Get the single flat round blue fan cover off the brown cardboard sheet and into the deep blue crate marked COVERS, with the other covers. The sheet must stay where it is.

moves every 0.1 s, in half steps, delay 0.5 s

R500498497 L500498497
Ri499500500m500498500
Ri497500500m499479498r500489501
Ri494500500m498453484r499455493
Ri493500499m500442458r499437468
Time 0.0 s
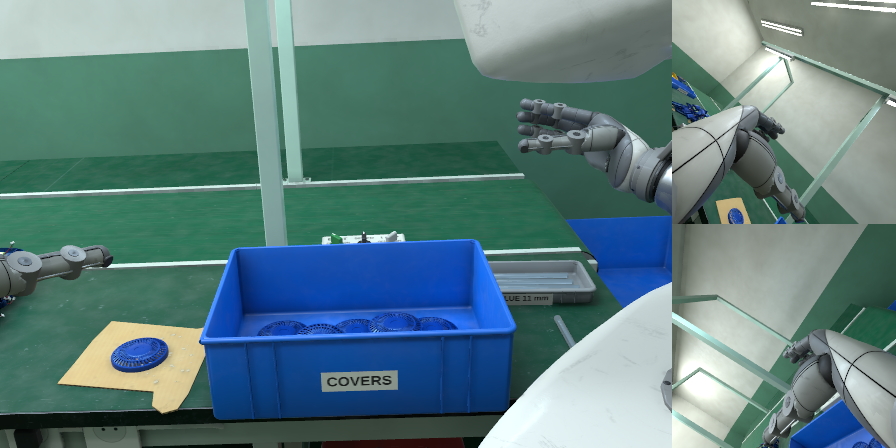C522 R558561464404486522523494597104t509490633i525612635m507613635r489613631e649628385 L439550369539496592587534465104t509510633i525388635m506387635r489387631e430641284

Rm501458454r500447443
Rm502482467r501476449
Rr501495476
Rm500499493r501499493
Rm500500495r501500497
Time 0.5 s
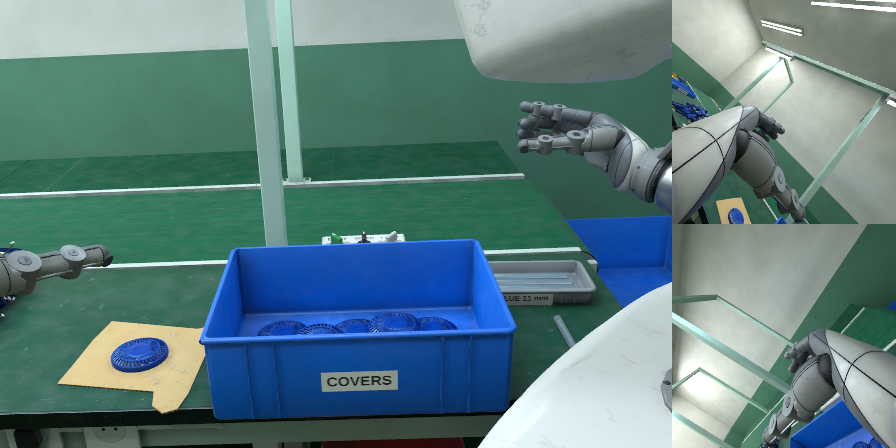C522 R558561464404486522523494597082t509490633i519612635m505565617r488568623e649628385 L439550369539497592587534465104t509510633i525388635m506387635r489387631e429641284

hold
hold
R492494497500500497500
R481492499500498493500
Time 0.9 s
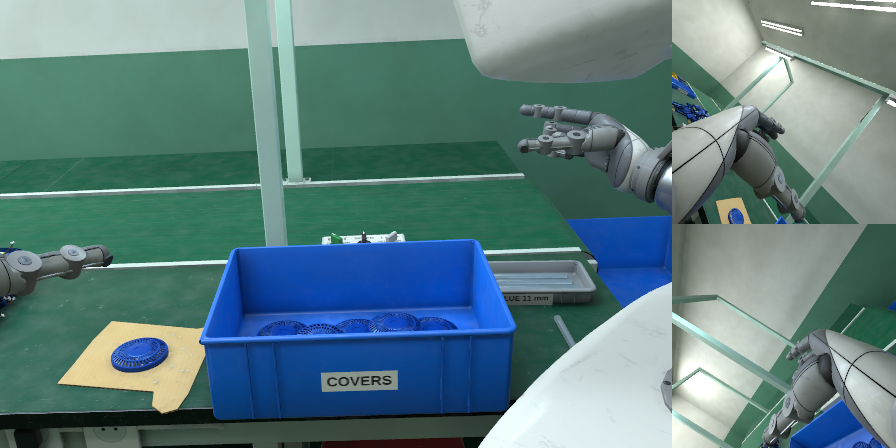C522 R558561464404486522523494597073t509490633i517612634m507547584r489543574e649628385 L439550369539497592587534465104t509510633i525388635m506387635r489387631e429641284

R462490502498498486500
R448488504497498480500
R429484505495496474500
R416484506492494470500
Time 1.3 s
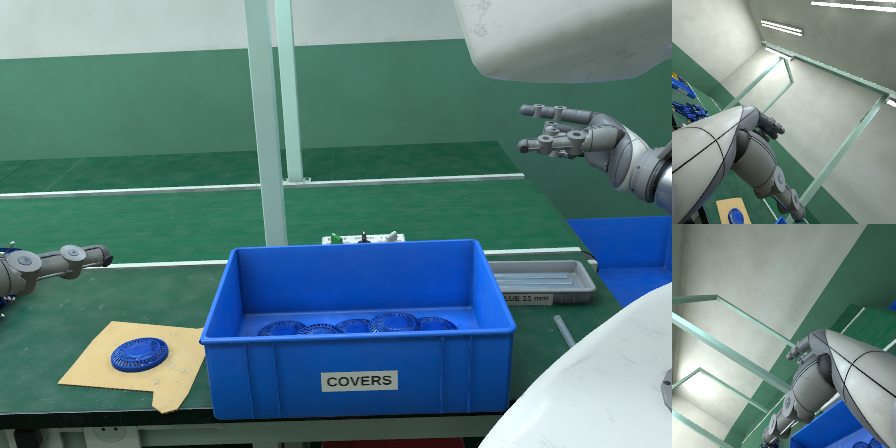C522 R558561464403486522523494597073t509490633i517612634m507547580r490543571e649627386 L439549369539497592587534465104t509510633i525388635m506387635r489387631e429641284

R408486507492494467500
R405488507493494465500
R402492508493494465500
R402496508493492465500
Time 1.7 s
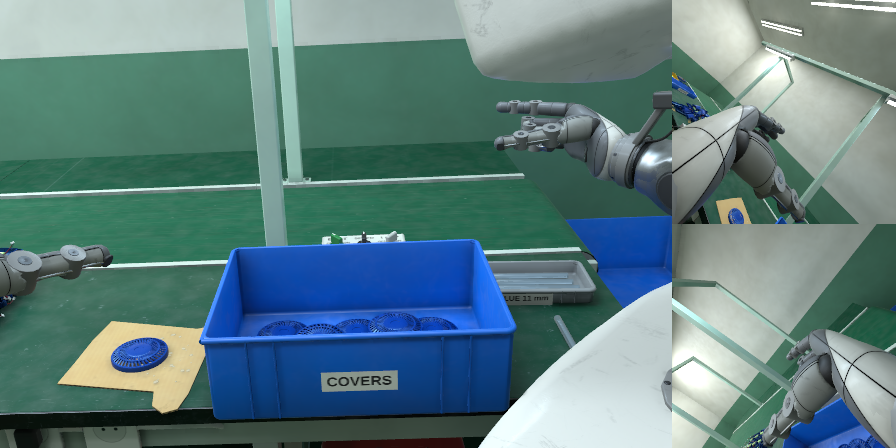C522 R547560465402500520520494598073t509490633i517612634m507547580r490543571e648619399 L439550369539497592587534465104t509510633i525388635m506387635r489387631e429641284

R404498506492492467500
R405502505492492467500e434376566
R408506507496494472500e415422562
R407510509499494474500e397472563
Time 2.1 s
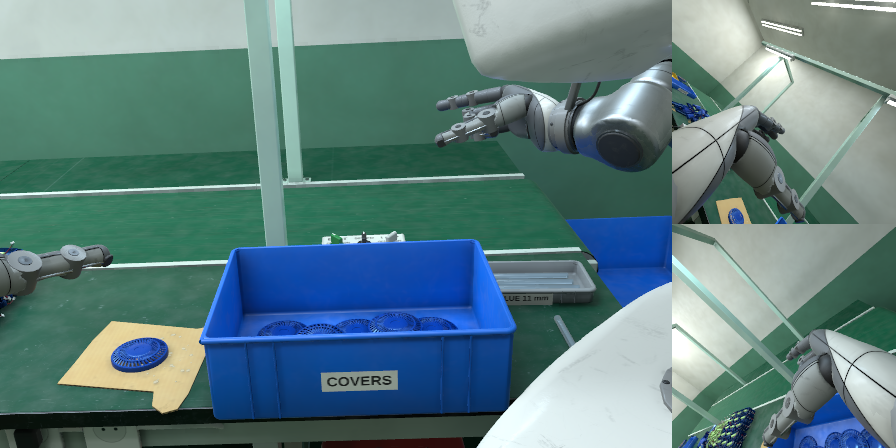C522 R526559468404524514514495599073t509490633i517612634m507547580r490543571e642596420 L439550370538497592587534465104t509510633i525388635m506387635r489387631e429641284

R400516508503494480500e381508561
R394522506505494484500e374528554
R389526503508496489500 L501498496
R390532498512496491500
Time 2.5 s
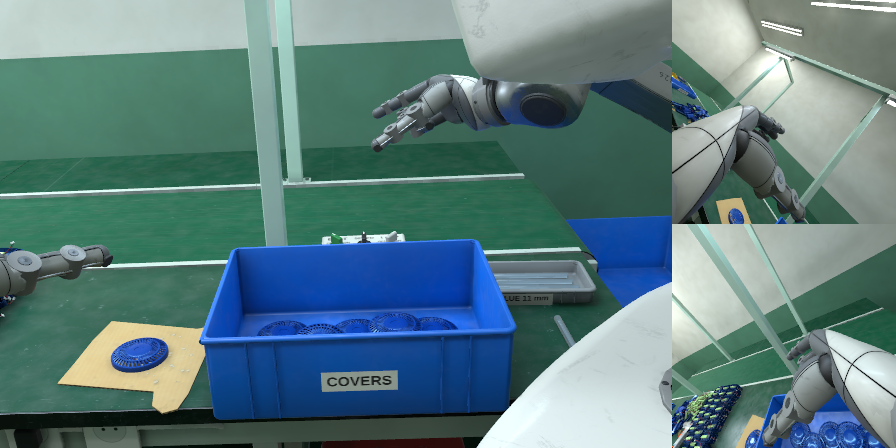C522 R506561470411546508508498600073t509490633i517612634m507547580r490543571e629572434 L439550369538497592587534465104t509510633i525388635m506387635r489387631e429641284

R394538499513496492500
R394544502513496492500
R399548503512498491500
R400554501512496491500
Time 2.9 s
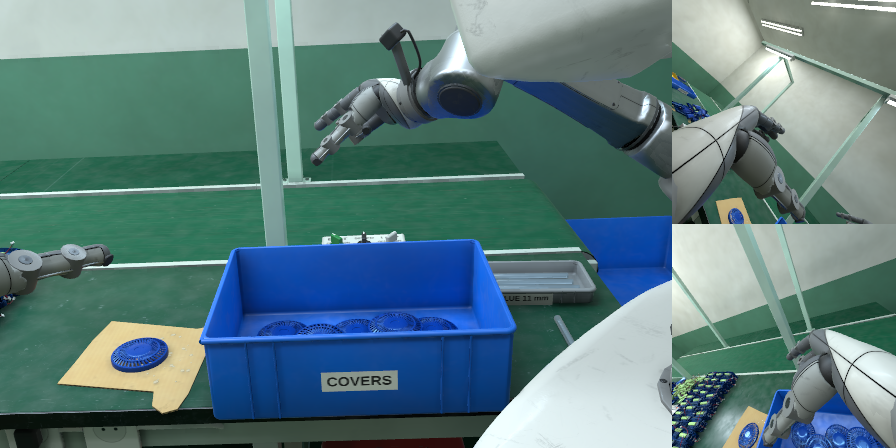C522 R485566472418557506504494600073t509490633i517612634m507547580r490543571e604575445 L439550370538497592587534465104t509510633i525388635m506387635r489387631e430641284

R403558501509494487500
R407562501509494482500
R411564499505494476500
R416568500503492472500
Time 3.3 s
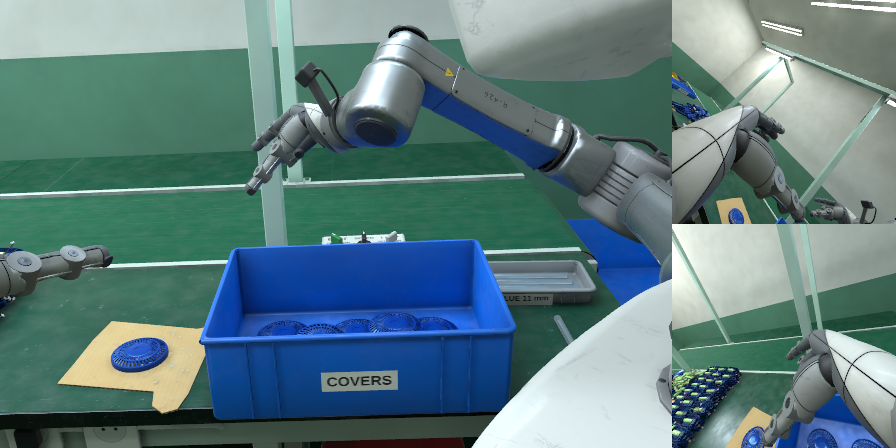C522 R463575474422562509500486599073t509490633i517612634m507547580r490543571e583581449 L439550369538497592587534465104t509510633i525388635m506387635r489387631e430641284

R423570500502490470500e409506483
R430572501501490468500e409506478
R433576500499490467500
R436578500499488467500
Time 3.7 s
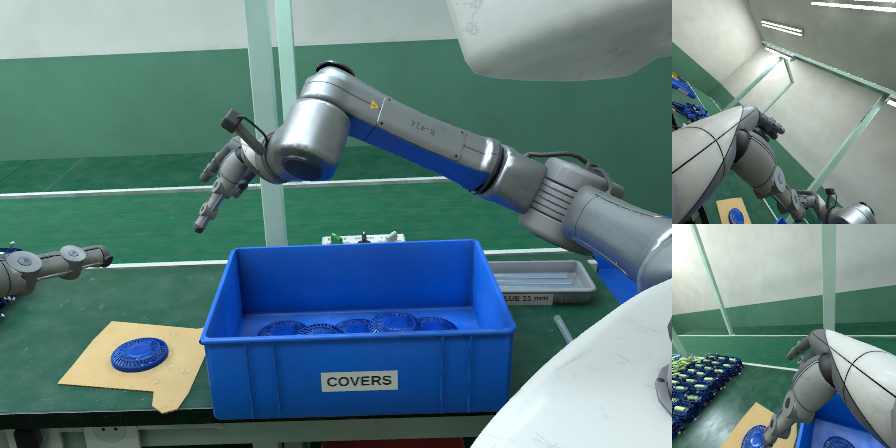C522 R443589475430571509494481598073t509490633i517612634m507547580r490543571e564584448 L439550369538497592587534465104t509510633i525388635m506387635r489387631e430641284

R441584499499488467500
R448586499498488469500
R456586500497488470500
R461582499497490473500
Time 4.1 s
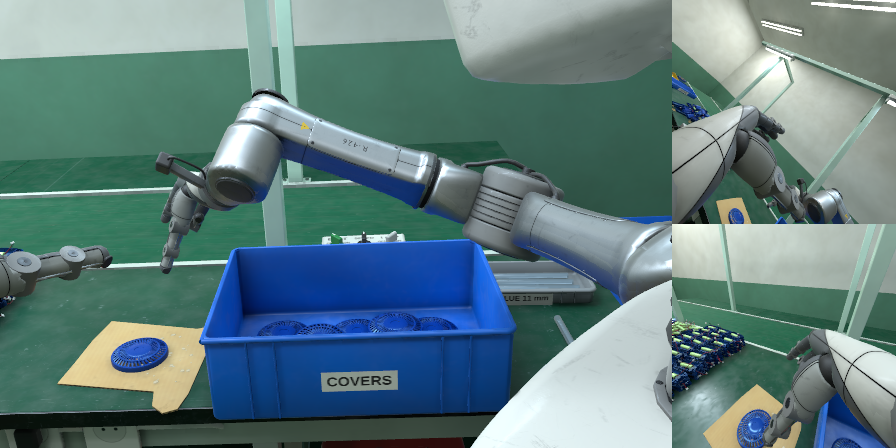C522 R429605477448585505483484597073t509490633i517612634m507547580r490543571e546584444 L439550369538497592587534465104t509510633i525388635m506387635r489387631e429641284

R470572498498492476500
R478558496499492482500
R485542497499494487500
R492532497500496490500
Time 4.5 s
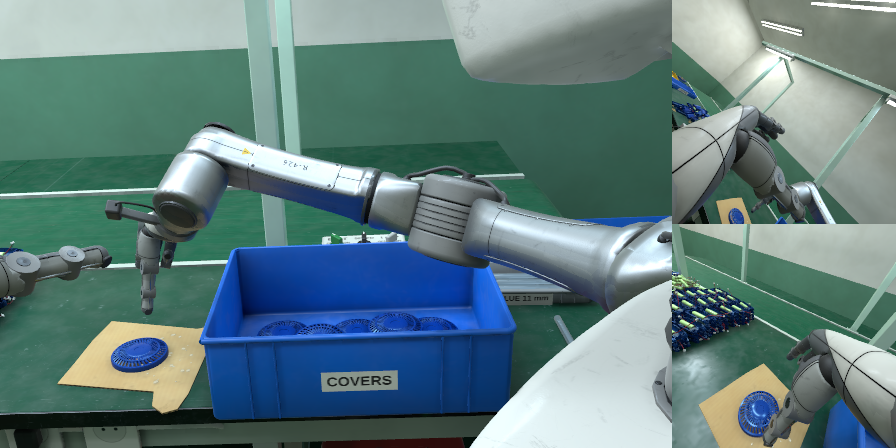C522 R418623477470595499471492595073t509490633i517612634m507547580r490543571e528583437 L439550369538497592587533465104t509510633i525388635m506387635r489387631e429641284

R496518495
hold
hold
hold
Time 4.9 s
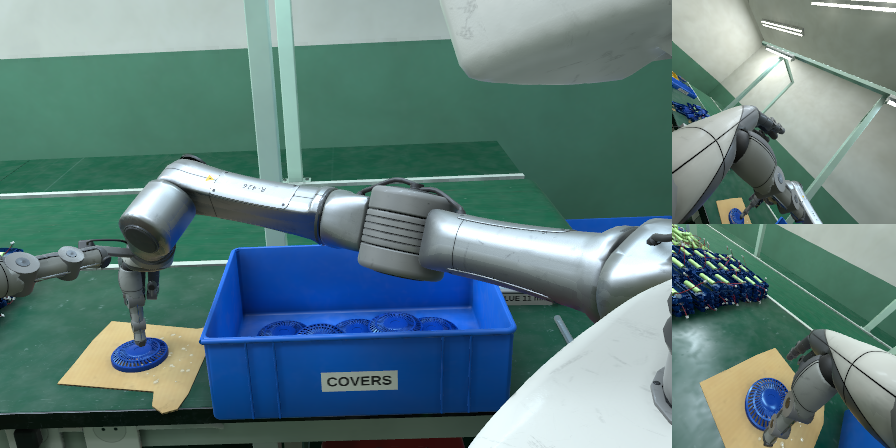C522 R414636478484599496465498594073t509490633i517612634m507547580r490543571e515582428 L439550369539496592587533465104t509510633i525388635m506387635r489387631e429641284

hold
hold
R505496496
R508496496
